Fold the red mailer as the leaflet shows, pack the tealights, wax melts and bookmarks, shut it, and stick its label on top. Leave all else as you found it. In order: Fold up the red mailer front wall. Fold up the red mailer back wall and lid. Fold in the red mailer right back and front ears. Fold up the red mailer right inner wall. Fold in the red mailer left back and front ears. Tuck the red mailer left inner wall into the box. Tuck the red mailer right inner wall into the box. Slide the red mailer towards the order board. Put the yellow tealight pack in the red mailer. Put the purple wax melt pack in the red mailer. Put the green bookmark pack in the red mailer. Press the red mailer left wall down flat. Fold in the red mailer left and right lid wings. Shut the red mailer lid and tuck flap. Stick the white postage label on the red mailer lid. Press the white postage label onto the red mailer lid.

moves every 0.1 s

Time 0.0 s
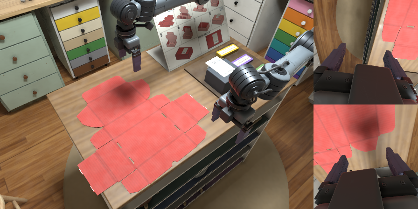C550 R476655429500600500442500581094e545610487 L558661355500600500442500581094e627622409

hold
hold
R498498498500501502500
R495495495500502504500
R492492492500503507500
R490489488499504510500
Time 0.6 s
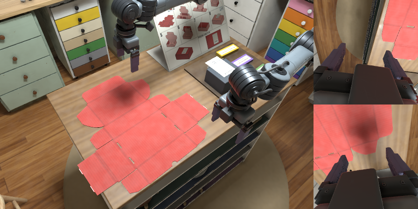C550 R473652427492600500445495583094e543610488 L558661355500600500442500581094e627622409

R489486485498505512500
R489483482497506513500
R490481477496507515500
R492481473494507516500
R495480470492506517500e489496508
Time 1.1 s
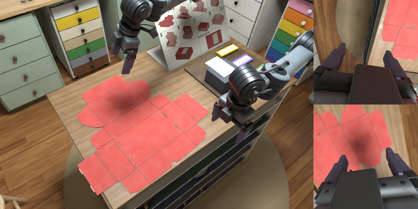C550 R468643414465594495458489590094e540608489 L558661355500600500442500581094e627622409

R500479466489505517500e487495510
R505479461486503516500e487494508
R512476452483499515500e487492505
R520472444479494513500e485488503
R530470438477489509500e483485501
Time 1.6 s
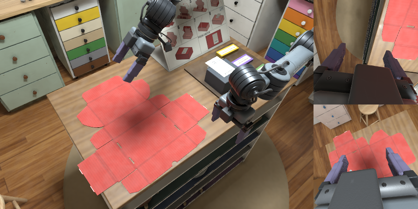C550 R475629389441574468458506590094e532603492 L558661355500600500442500581094e627622409

R542474438477485505500e482483499
R555481444479482500500e482481499
R563493456483481494500e482480500
R567505469487481488500e483480500
R568517484493482484500e484480501
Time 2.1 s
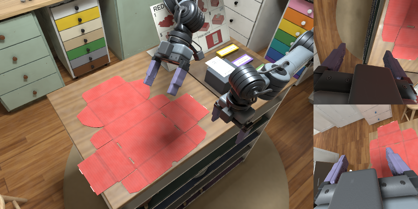C550 R507625365464562430435538566094e522593492 L558661355500600500442500581094e627622409

R566524497499482482500e484478501
R562528510504483480500e485477500
R557528521509485479500e486476498
R549525528513488480500e487475496
R539521533516490483500e489476495
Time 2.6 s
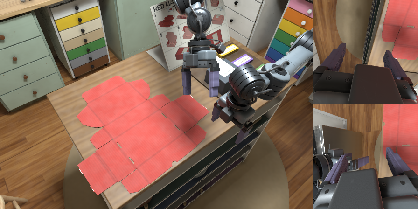C550 R537639374507576435437553556094e514581492 L558661355500600500442500581094e627622409

R530517535517492485500e491477496
R522514535516495487500e493479496
R516511533515497490500e494482497
R511507528513498492500e496487497
R507504522511499494500e497489497
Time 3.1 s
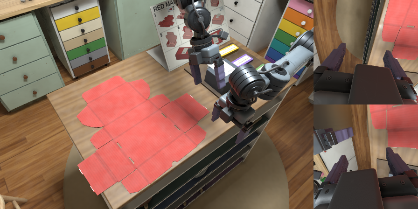C550 R547646391527587459443549566094e511571490 L558661355500600500442500581094e627622409

R504503515508500496500e498491498
R502501508504500498500
hold
hold
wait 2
B502500500
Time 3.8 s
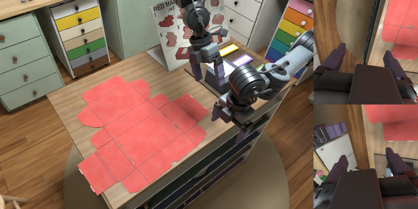C550 R548646394529588463445547569094e510569490 L558661355500600500442500581094e627622409

B510497500
B524494500
B538490500
B548487500
B554486500
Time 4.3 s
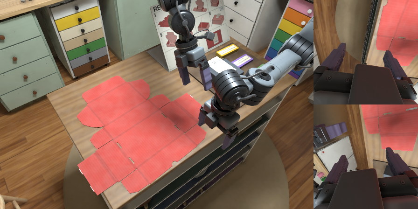C550 R533646388529588463445547569094e495569484 L543661350500600500442500581094e613622403

B555486500
B552487500
B543489500
B531492500
B517496500
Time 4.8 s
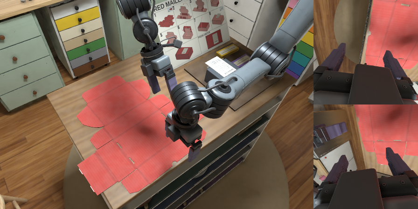C550 R508646379529588463445547569094e471569475 L518661340500600500442500581094e588622393

hold
hold
hold
hold
hold
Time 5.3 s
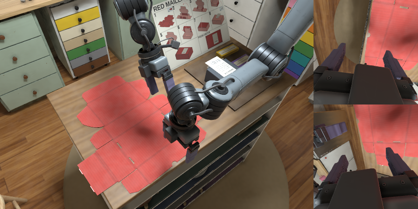C550 R508646378529588463445547569094e470569474 L518661340500600500442500581094e587622393

hold
R500502500 L500502500
R500508500e500508500 L500508500e500508500
R500517500e500517500 L500517500e500517500
R501524501e500523500 L501524500e501522500
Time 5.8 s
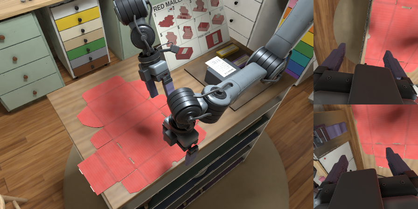C550 R507652378529588463445547569094e470573474 L518667340500600500442500581094e587626393

R500525500e501523500 L500525500e501522499
R500524500e501522500 L500523500e501521500
R500521500e500521500 L500521500e500520500
R500519500e500520500 L500520500e500520500
R500515500e499518500 L500515500e499520501
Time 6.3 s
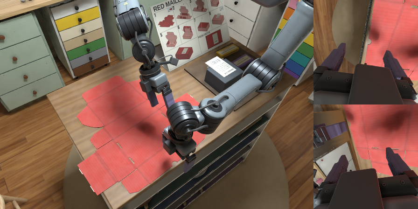C550 R508664379529588463445547569094e470585474 L518679340500600500442500581094e588637393

R499508500e499511500 L500508500e498515501
hold
hold
hold
R501501500
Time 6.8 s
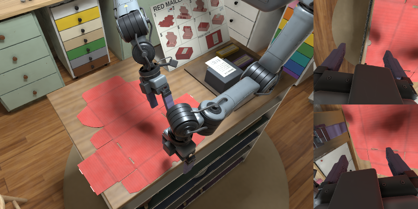C550 R507665378529588463445547569094e470587474 L518680340500600500442500581094e587641393

hold
L500500499
L502500497499500500500
L505501494498501500500
L507501490496502500500
L508500486495504499500
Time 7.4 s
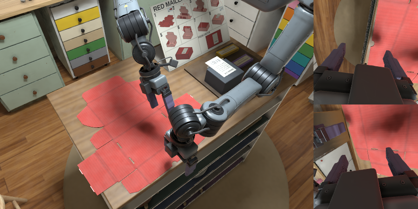C550 R507665378529588463445547569094e470587474 L520680337500600497443503582094e589642392

L507496482492509499500
L501488482490517500500e514501485
L494480484488525500500
L488475488487531499500
L483470491486535498500
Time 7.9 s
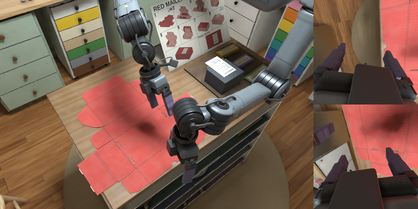C550 R508665378529588463445547569094e470587474 L519672329496597478477521595094e595642384

L480466494484539497500
L480465496482542494500e504495482
L481464499480544492500
L480463503478546489500
L481464508476547486500
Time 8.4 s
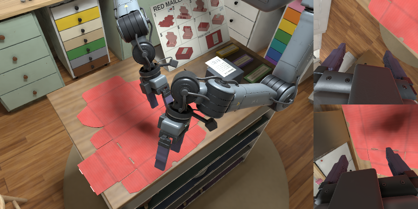C550 R508665378529588463445547569094e470587474 L508653327480586454554549568094e595638374

L482464512474548484500e504492479
L481465517472551482500e505490476
L468473528474550487500e499483471
L453490539489537499500e491477468
L450508541506522507500e486474469
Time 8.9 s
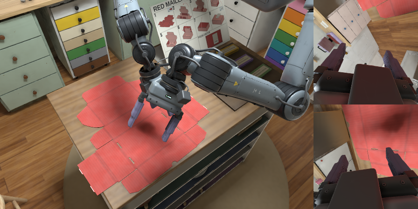C550 R508665378529588463445547569094e470587474 L492638341451570448587545479094e595630359

L458519539517513508500e486472470
L471526534521509504500e488470472
L484530527522506500500e490468473
L494528521519505496500e491465472
L503521516514507493500e491461473
